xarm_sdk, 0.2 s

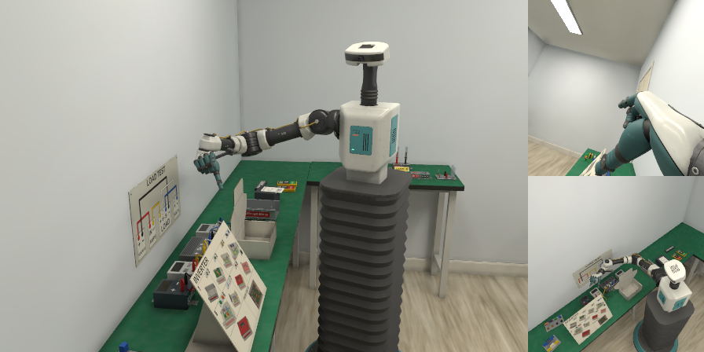R 533 -353 438, 55 69 -47, 53 14 83, 72, tips 15 -13 123, 15 105 124, 6 43 74, -10 40 66, -22 39 60. Base. Camera 1829 533 920, -84 -46 -30, -48 88 -1
arm.set_servo_cartesian([533.5, -352.5, 438.3, 119.3, -17.0, 132.0])
arm.set_gripper_position(638)
arm.move_thumb(14.8, -12.7, 122.8)
arm.move_index(15.0, 105.4, 123.7)
arm.move_middle(6.0, 43.3, 74.3)
arm.move_ring(-9.7, 40.1, 65.7)
arm.move_little(-21.7, 38.7, 59.6)
base.move(0.0, 0.0, 0.0)

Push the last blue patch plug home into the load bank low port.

finish()
